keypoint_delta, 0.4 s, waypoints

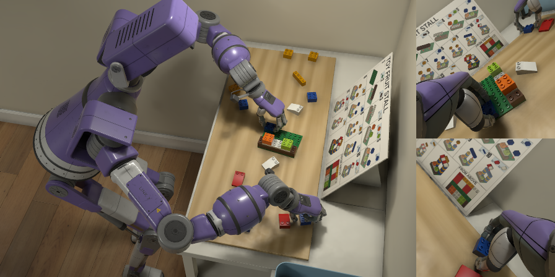R 216 1466 835, 0 100 0, 100 0 8, 41, tips 15 19 124, 24 75 125, 6 74 125, -10 40 66. L 136 1455 1184, 0 100 -2, -91 0 41, 25, tips 15 -26 124, 23 -66 125, 6 -66 125, -10 -43 56. Base. Camera 1498, -4 79 62, 100 5 0

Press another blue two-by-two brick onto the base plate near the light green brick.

R500500500528499502474499498t500512498i500489500m500490499r500500500 L499516502512500494484500506t504466487i498517495m499516493r500500500 B500500500
